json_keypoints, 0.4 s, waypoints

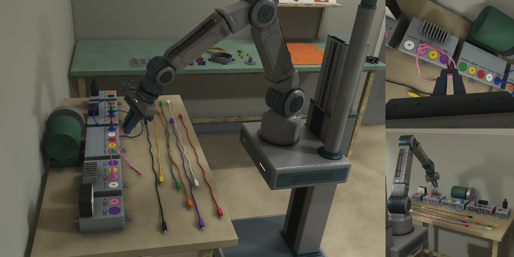R 647 96 975, 47 -7 -88, 38 -88 27, 11. Base. Camera 715 1209 1580, -22 -85 -48, -97 22 5
{"arm": {"points": [590.7, 104.1, 1080.9, 641.4, 109.6, 971.1, 653.3, 82.3, 979.6]}, "base": [0.0, 0.0, 0.000]}

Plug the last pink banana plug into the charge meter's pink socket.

{"arm": {"points": [592.5, 249.8, 1060.7, 670.7, 257.1, 969.4, 673.1, 237.4, 972.1]}}
